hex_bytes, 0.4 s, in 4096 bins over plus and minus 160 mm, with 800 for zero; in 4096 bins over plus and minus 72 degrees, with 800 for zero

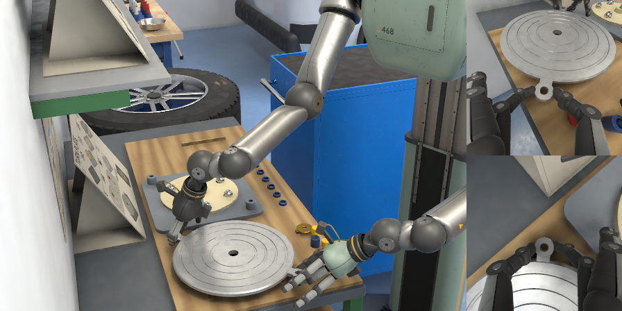R -178 869 1278, -35 93 13, 34 0 94, 23, tips 0 -21 144, 23 91 138, 0 20 146, -23 93 137. L 125 871 1113, -77 59 25, 33 3 94, 24, tips 0 21 144, 23 -94 137, 0 -20 145, -23 -94 137. Base. Camera 916, -2 45 89, 100 4 0

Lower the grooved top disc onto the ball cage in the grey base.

8098007F9800800800EDE8008008008007BF81F80080080080079583A8147FB7F2800800800EE280080080080086C83A80080080080086C83A800800800
